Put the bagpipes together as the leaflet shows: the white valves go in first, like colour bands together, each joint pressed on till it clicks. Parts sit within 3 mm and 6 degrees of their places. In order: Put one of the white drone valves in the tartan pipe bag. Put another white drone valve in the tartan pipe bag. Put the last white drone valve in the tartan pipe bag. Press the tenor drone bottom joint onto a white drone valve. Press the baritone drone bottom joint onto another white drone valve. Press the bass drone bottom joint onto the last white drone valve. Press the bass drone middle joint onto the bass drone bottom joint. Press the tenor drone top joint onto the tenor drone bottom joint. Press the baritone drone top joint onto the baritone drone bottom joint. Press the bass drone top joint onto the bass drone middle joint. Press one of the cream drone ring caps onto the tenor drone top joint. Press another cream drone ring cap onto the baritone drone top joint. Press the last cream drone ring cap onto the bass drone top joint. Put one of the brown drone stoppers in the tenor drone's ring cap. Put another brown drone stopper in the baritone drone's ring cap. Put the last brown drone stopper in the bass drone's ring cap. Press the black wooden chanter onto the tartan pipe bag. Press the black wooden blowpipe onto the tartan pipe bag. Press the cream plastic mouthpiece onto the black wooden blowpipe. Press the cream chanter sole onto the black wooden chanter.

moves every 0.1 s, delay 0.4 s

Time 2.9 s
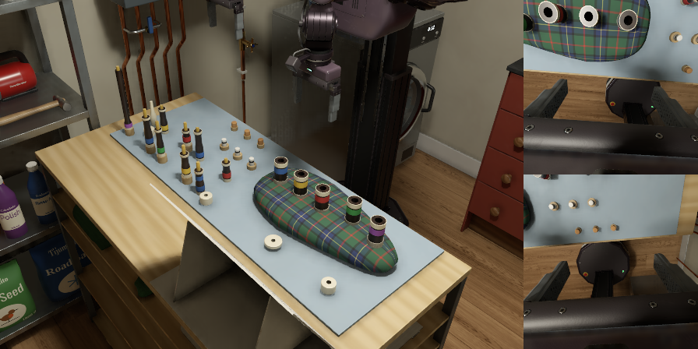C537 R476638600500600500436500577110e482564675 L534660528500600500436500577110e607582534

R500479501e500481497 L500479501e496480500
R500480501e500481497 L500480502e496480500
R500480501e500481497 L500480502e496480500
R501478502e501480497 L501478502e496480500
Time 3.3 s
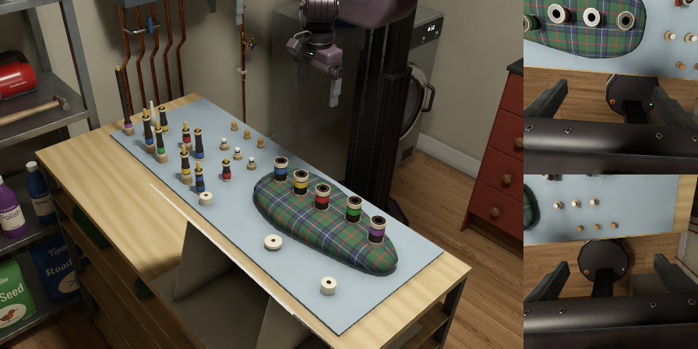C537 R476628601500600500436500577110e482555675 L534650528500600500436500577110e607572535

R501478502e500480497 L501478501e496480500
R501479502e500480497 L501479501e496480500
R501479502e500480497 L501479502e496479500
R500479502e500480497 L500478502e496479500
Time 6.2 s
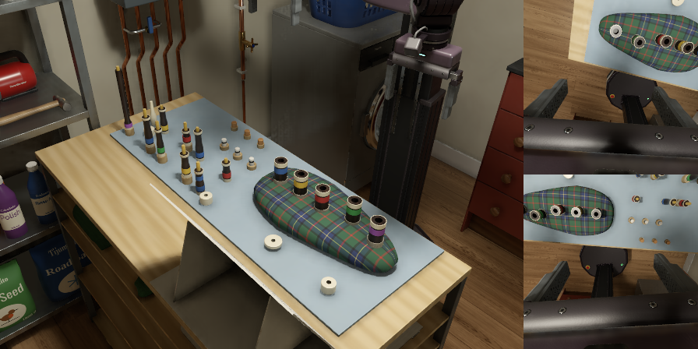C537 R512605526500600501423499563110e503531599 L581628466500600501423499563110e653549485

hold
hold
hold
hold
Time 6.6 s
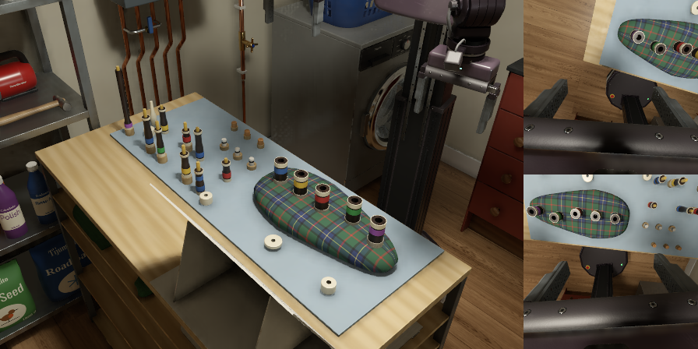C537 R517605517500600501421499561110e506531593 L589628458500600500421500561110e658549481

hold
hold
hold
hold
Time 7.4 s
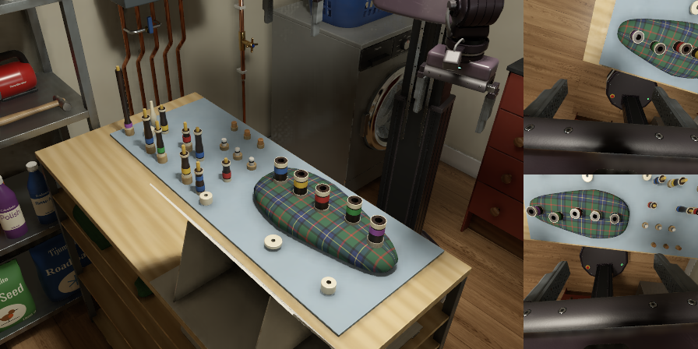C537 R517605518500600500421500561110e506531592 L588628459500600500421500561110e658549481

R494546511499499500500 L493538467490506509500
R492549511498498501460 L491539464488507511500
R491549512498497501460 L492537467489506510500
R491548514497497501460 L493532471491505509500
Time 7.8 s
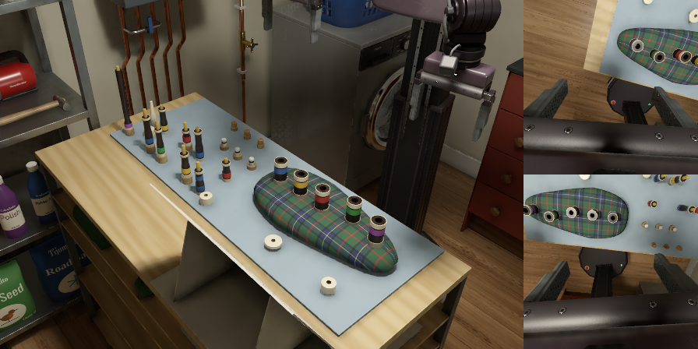C537 R516615521500600500421500562110e505532594 L586634452496600494424500564110e658551480

R490547516497497502500e482532506 L495525479493504507500e498513497
R489546518497496502460e483534508 L497517487495502504500
R488545521497496502461e483535514 L498508494
R487544523497496502500e485535516
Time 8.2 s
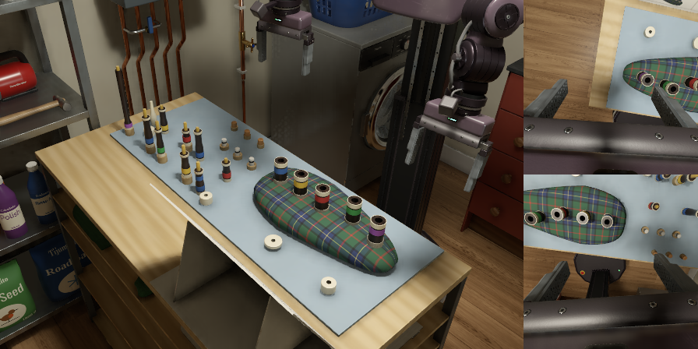C537 R513637525499600498419500559106e497543596 L582650437481596481430500571110e661561478

R487544522496496502500e487536519
R487544521496496502500e489539521
R488545520497496502500e493533517
R489546519497496502500
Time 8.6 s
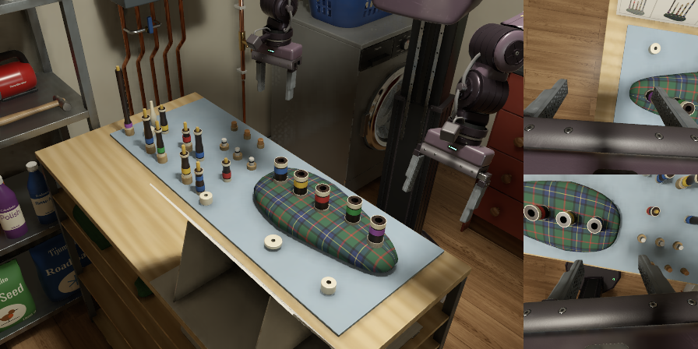C537 R508657533496600494416500554069e490558603 L580657431475594476432500573110e661563477

R489545517496496502500
R489545517496496502500e499528514 Le496499499
R489545519497497501500e500528513
R490544520497497501500e501525513
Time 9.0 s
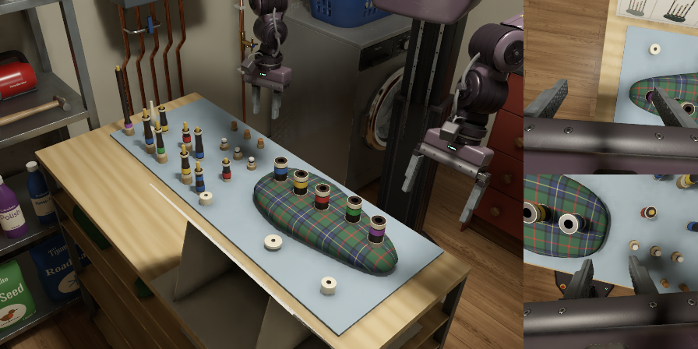C537 R502678542494599489413500549045e486572611 L580657431475594476432501573110e661563477

R491539518498497501500e502524511
R492533515498498501500
R495524509
R497516505
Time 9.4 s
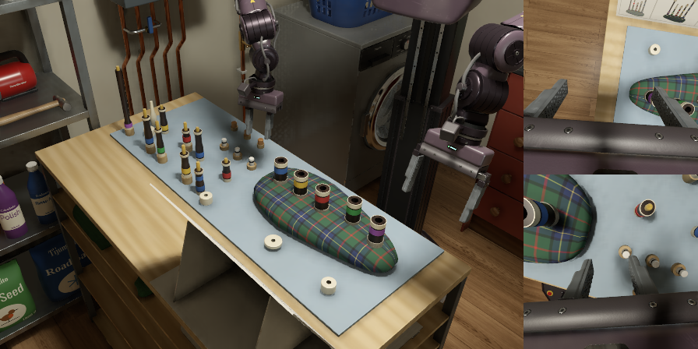C537 R497698549493599484410500544045e486583618 L580657431475594476432500573110e661563477

R500508501
R501502501
hold
hold
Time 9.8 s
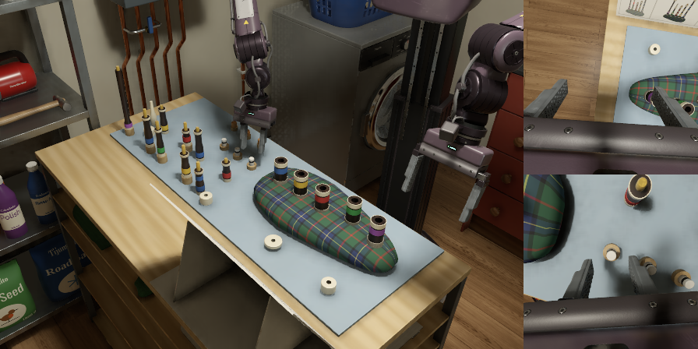C537 R494711555492598482409500542045e487590619 L580657431475594476432501573110e661563477

hold
hold
R501498501 L502499502
hold
hold
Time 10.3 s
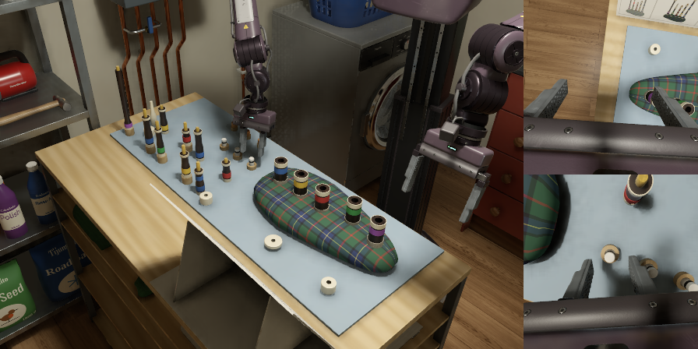C537 R494713555492598482409500542045e487590619 L580657431475594476432500573110e661563477

L501498501
hold
R501501500
R500506499
R500511497499499500500
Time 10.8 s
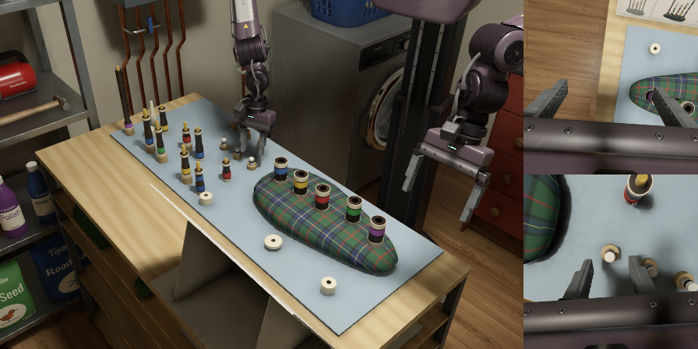C537 R494712555492598482409500542045e487590619 L581657432475594476432500573110e661563477

R500511497
R500509498
hold
R501501501
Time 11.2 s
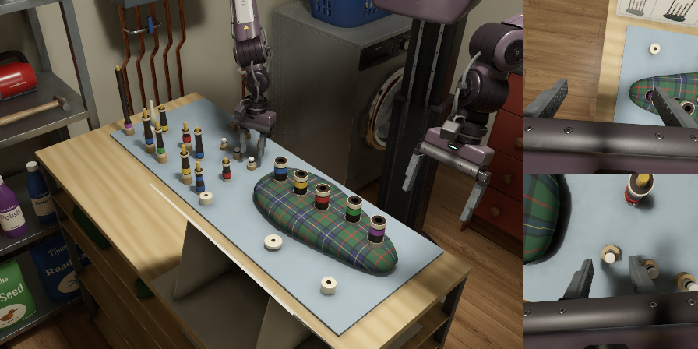C537 R494714554492598482409500541045e488592618 L581657432475594476432500573110e661563477

R501500502500500500460
R501499502500500500460
R500499501500500500460
hold
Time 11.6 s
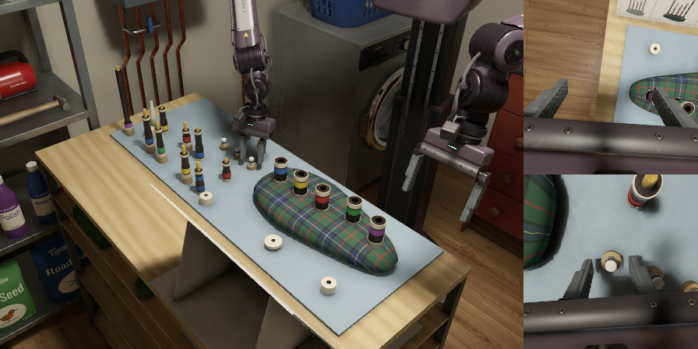C537 R494718553492598481409501541045e488593616 L581657431475594476432500573110e661563477

R501500501500500500460
R501499501500500500472
hold
hold
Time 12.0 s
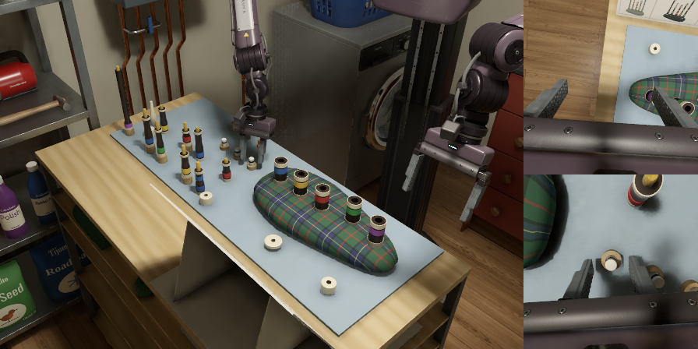C537 R494718553492598481409501541036e488593616 L581657432475594476432500573110e661563477

R500498501
R500491501
R501481500e498490500
R505471494500499501500
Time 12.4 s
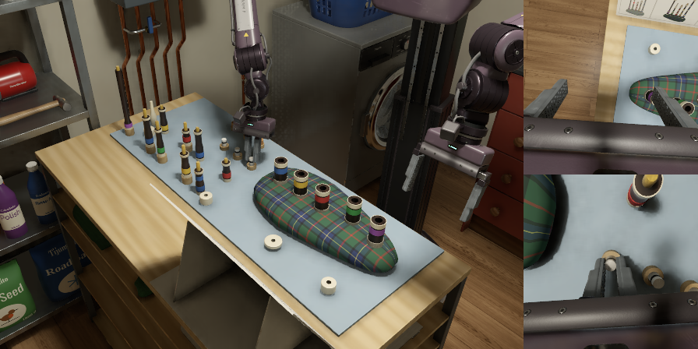C537 R494718553492598481409501541014e488593617 L581657431475594476432500573110e661563477

R510464486500498500500
R514463478500497500500
R517465471501496500500
R520467466501495500500e501488470
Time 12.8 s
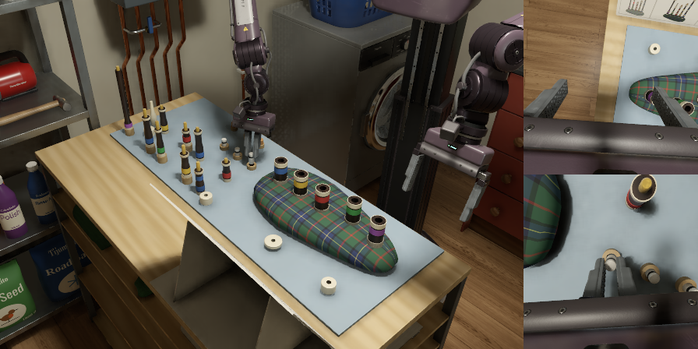C537 R494710552492598481408500540014e487589618 L580657432475594476432500573110e661563477

R522469464500495500500
R523471466500495500500
R523474467500495500500
R520481470
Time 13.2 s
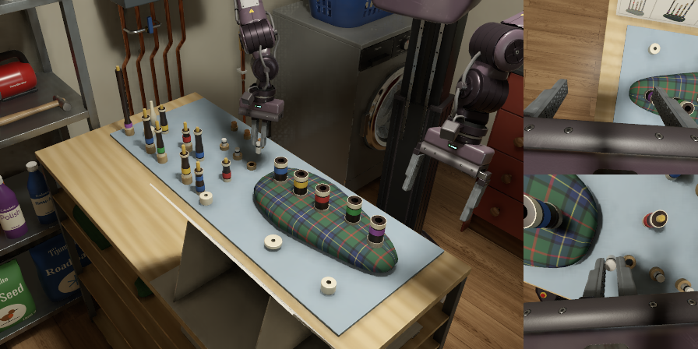C537 R501695540493598481406500535014e487583612 L581657432475594476432500573110e661563477

R516490475500498500500e509497470
R510500483500498500500
R506506490
hold
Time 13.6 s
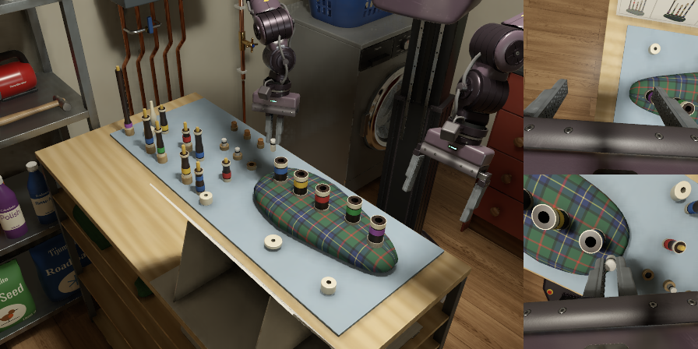C537 R511684525494598481404500529014e489581599 L581657431475594476432500573110e661563477

hold
hold
hold
R500500501
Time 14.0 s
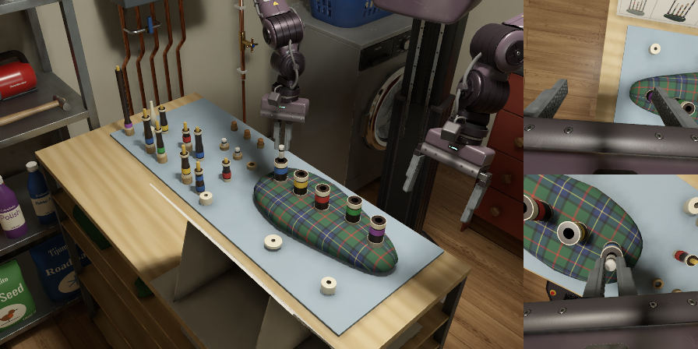C537 R514685519495598481404500527014e491581593 L581657431475594476432500573110e661563477

hold
R500501501
R500503502
R500504502
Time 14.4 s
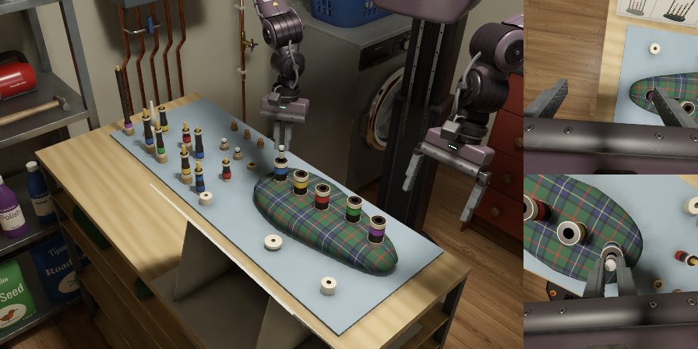C537 R514685519495598481404500527014e491581593 L581657431475594476432500573110e661563477

R500504502
R500505502
R500505501
R500505501
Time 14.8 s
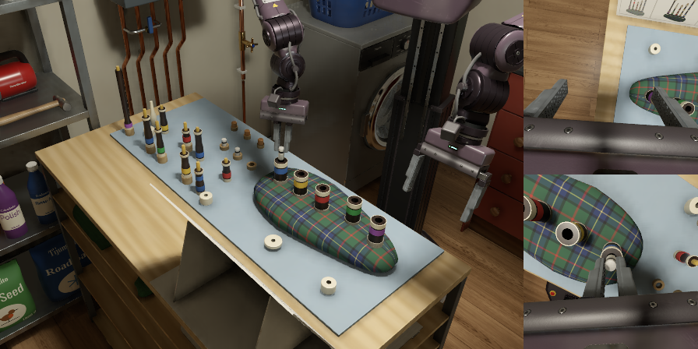C537 R513686519495598481404500527014e491582593 L581657431475594476432500573110e661563477

R500505501
R500505501
R500505501
R500505502
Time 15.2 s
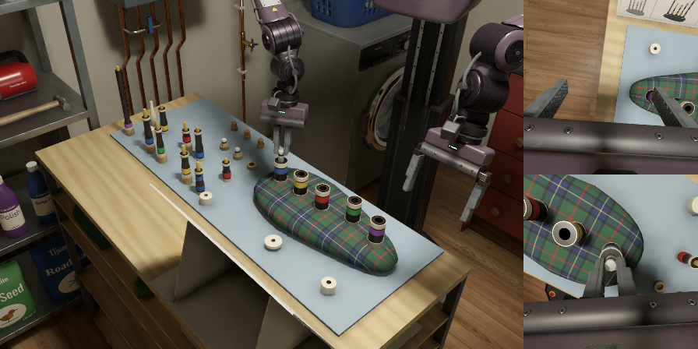C537 R513689519495598481404500527014e491583592 L581657431475594476432500573110e661563477

R500504502
R500503501
hold
hold
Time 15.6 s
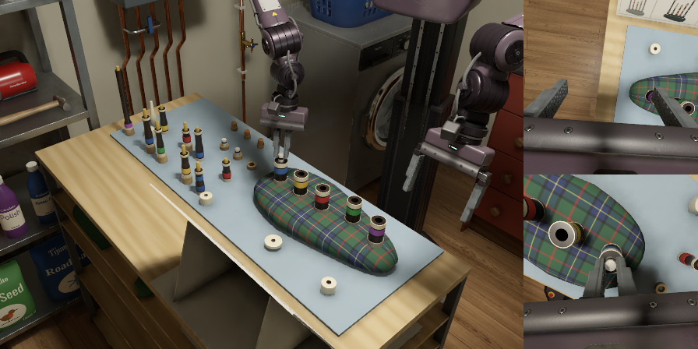C537 R513692519495598481404500527014e492585592 L581657431475594476432500573110e661563477

hold
R500499502500500500540
R500499502500500500540
R500499501500500500540
R500499501500500500538
hold
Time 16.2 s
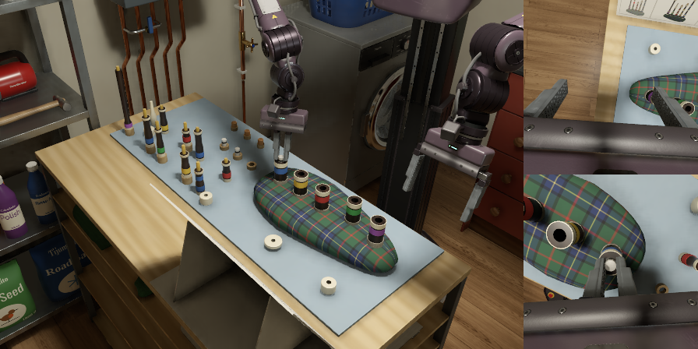C537 R513692519495598481404500527014e492585592 L581657431475594476432500573110e661563477

hold
hold
hold
R499498506
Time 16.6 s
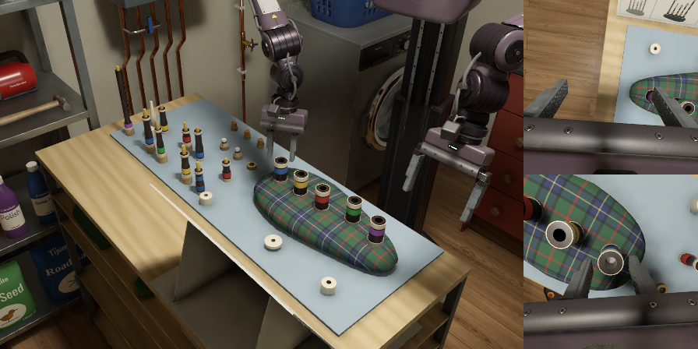C537 R513692519495598481404500527054e492585592 L581657431475594476432500573110e661563477

R497496514499502500500
R491498525499504500500
R483503535498507501500e490498531
R478509542498510501489e491499535
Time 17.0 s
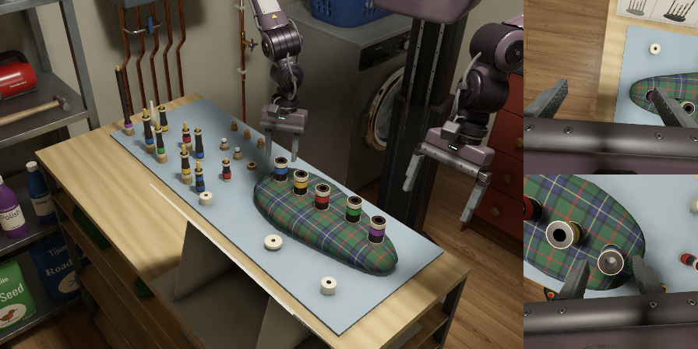C537 R513692520495598481404500527056e492585593 L581657431475594476432500573110e661563477

R475514543497512501500e493502538
R474518541497513501500
R474521539497513501500
R473522538498513501500
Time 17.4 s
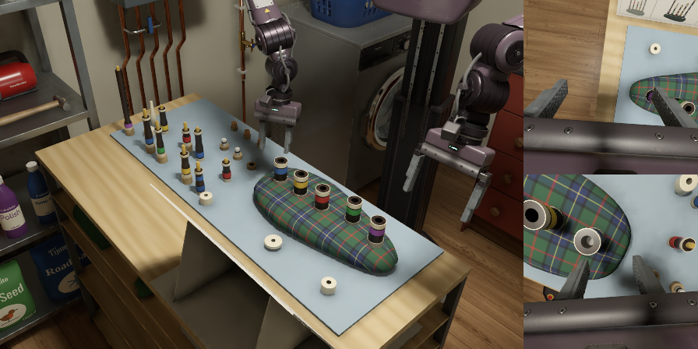C537 R507693534491597479407500537056e488584606 L581657431475594476432500573110e662563477

R473522538498512502500e501504527
R475520537498511502500e502503524
R480516534498509501500e504506525
R484512527499506501500e504507520
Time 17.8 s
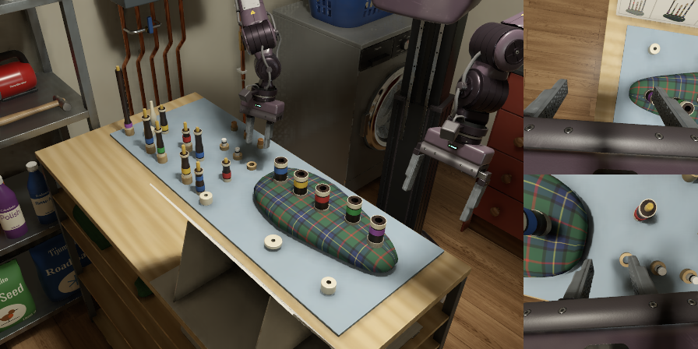C537 R495702551486596478416500555045e487587622 L581657432475594476432500573110e661563477

R489511517499503501500
R494508507
R499504502
hold
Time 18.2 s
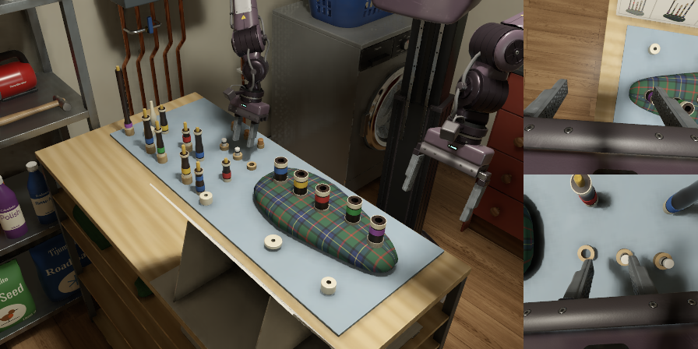C537 R486710565481596478424500565045e488589633 L581657432475594476432500573110e661563477

hold
hold
hold
R499505499
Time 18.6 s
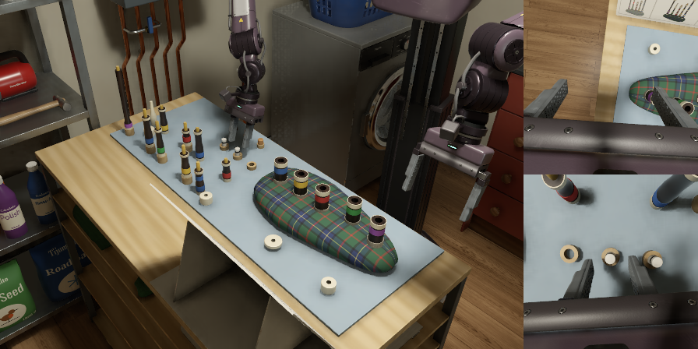C537 R484713567480595477425500566045e489590634 L580657431475594476432500573110e661563477

R498510498
R499511498
R499508498
R500504500
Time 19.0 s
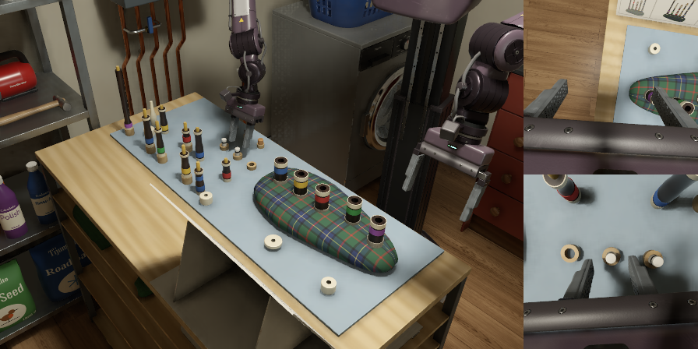C537 R484714567480595477425500566045e489590633 L581657432475594476432500573110e661563477

hold
hold
R500499501500501500460
R500499500500501500460
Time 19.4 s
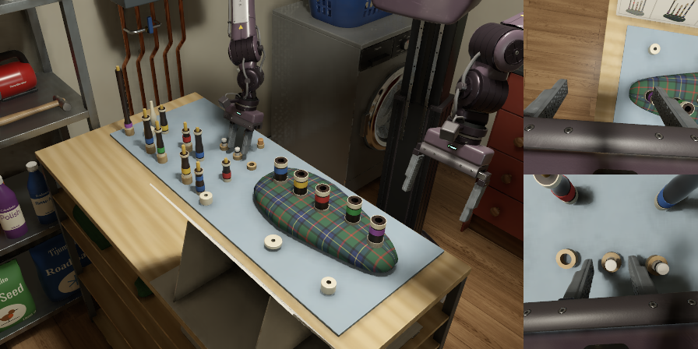C537 R483718566481595478425500566045e489593631 L580657431475594476432500573110e661563477

R501499500500500500460
hold
R500499501500500500464
hold
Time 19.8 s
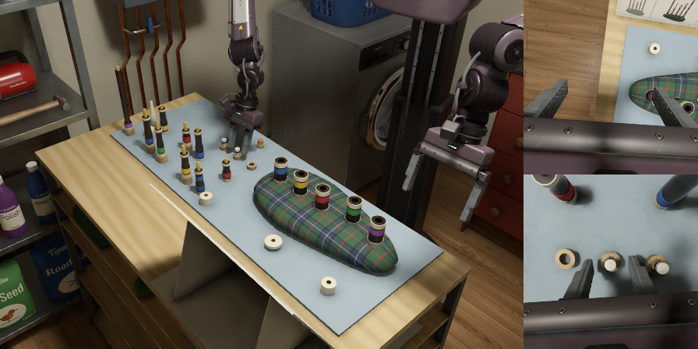C537 R483717566480595478425500567045e489593631 L581657432475594476432500573110e661563477

hold
hold
R501498501
R501489500
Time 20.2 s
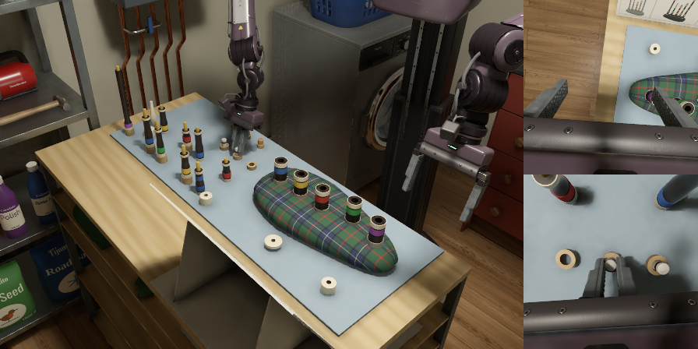C537 R483717566480596478425500566014e489593631 L581657432475594476432500573110e661563477

R502478499500499500500
R506468492500497500500
R511461482500494500500e497484499
R518461471500490500500
R524465464501487500500
R529469462501484500500
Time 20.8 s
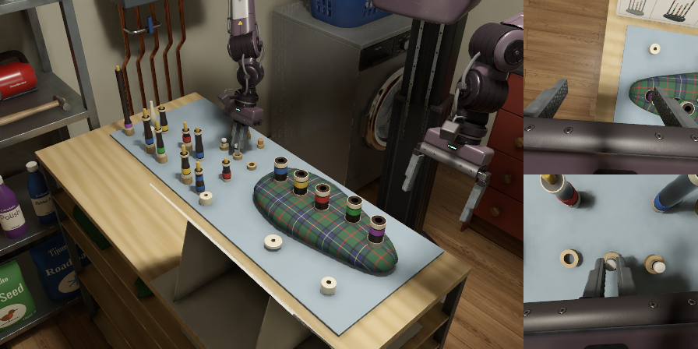C537 R483711565481596478425500566014e488589635 L580657431475594476432500573110e661563477

R532471463500483500500
R535473463500482500500e497494468
R536475463500482500500e499493462
R535480461500484500500e501495458
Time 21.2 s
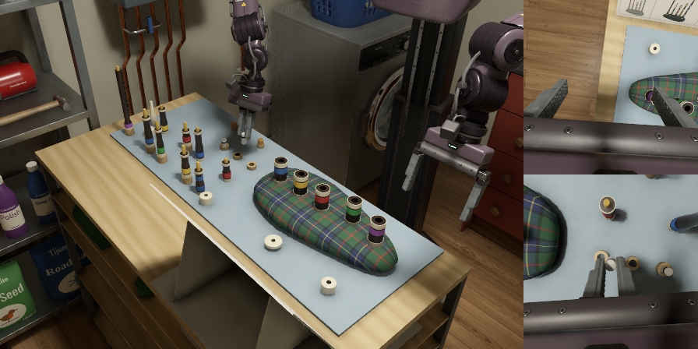C537 R491695552485596475415500552014e487584628 L581657432475594476432501573110e661563477

R534485458500486500500e505499453
R532491455500489500500e510501448
R531496454500492500500e513504449
R527501458e516506453
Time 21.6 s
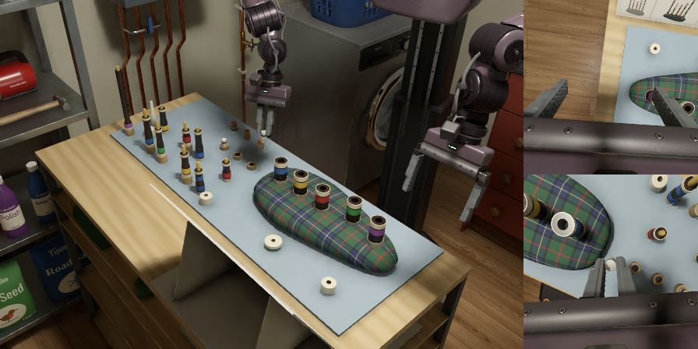C537 R506684535492596472404500528014e486582614 L581657432475594476432500573110e661563477

R522506465499499500500e517507460
R514509476e514508472
R508509487
R503505496
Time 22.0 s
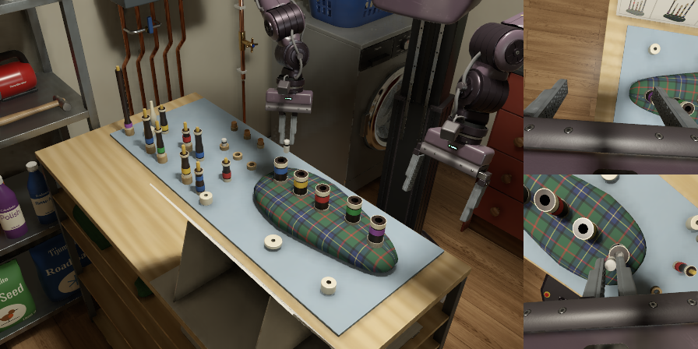C537 R520681515496596471401500513014e491583592 L581657431475594476432500573110e661563477

hold
R499500502
hold
hold
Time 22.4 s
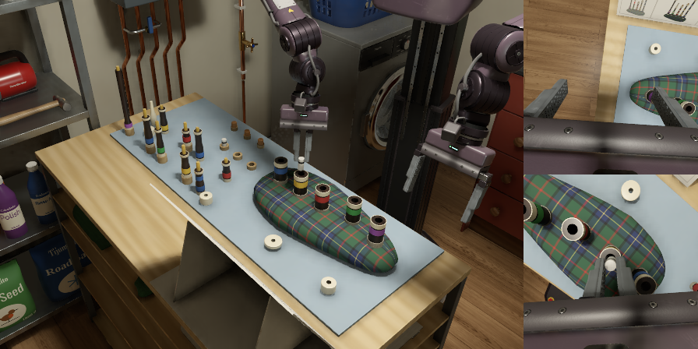C537 R526685505496596471401500513014e495585584 L581657431475594476432500573110e662563477

hold
R500500502
R500502502 L500499502
R500504502
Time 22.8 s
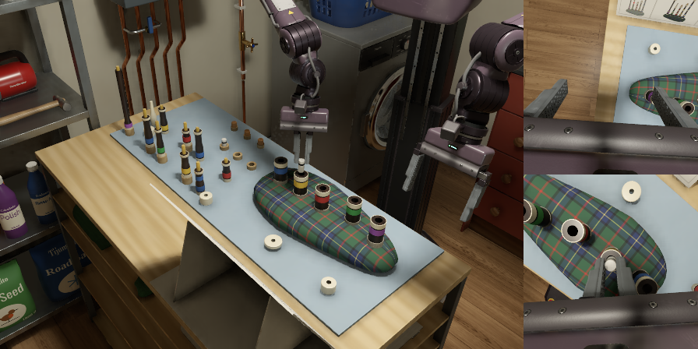C537 R525685505496595470401500513014e495586584 L581657431475594476432500573110e661563477

R500504502
R500504502
R500505501
R500505501
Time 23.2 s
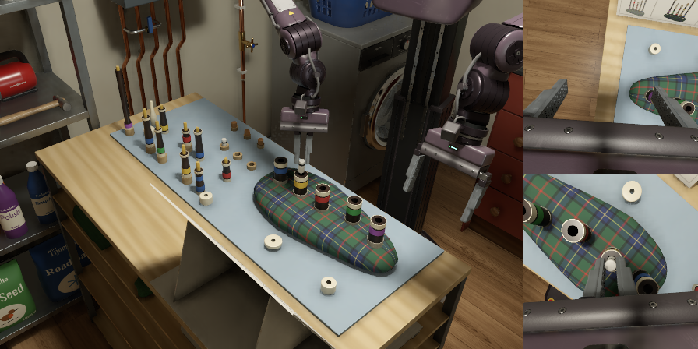C537 R525686505496595471401500513014e495586584 L581657431475594476432500573110e661563477

R500505502
R500505502
R500505502
R500505501
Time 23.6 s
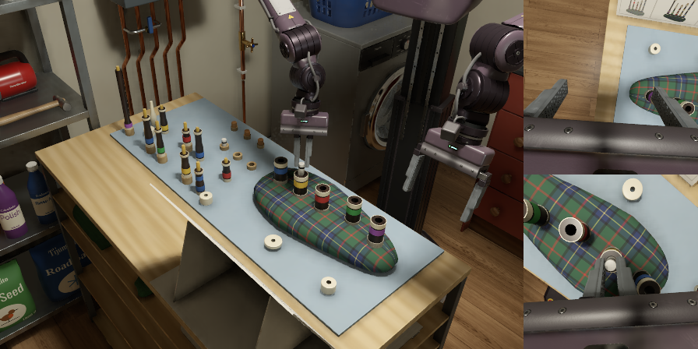C537 R525688505496596471401500513014e496588584 L581657431475594476432500573110e661563477

R500504501
R500502502
hold
hold
